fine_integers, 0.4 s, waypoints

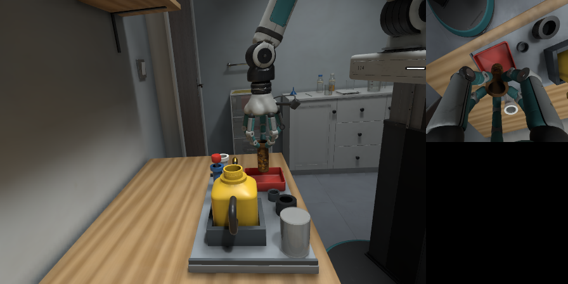R 519 -25 167, 0 0 -100, 99 -11 0, 38, tips 0 -27 146, 25 -8 145, 16 22 146, -16 22 146, -26 -8 145. Camera 803 677 415, -17 -94 -30, -97 21 -9
51891,-2519,16727,-23442,-20913,17,3842,0,-2731,14572,2517,-821,14543,1589,2186,14575,-1619,2197,14582,-2583,-819,14546

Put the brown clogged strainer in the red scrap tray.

51905,-2556,16421,-23481,-20875,7,2355,0,-1556,14049,1015,-342,13847,597,966,13872,-538,891,13859,-1003,-361,13825
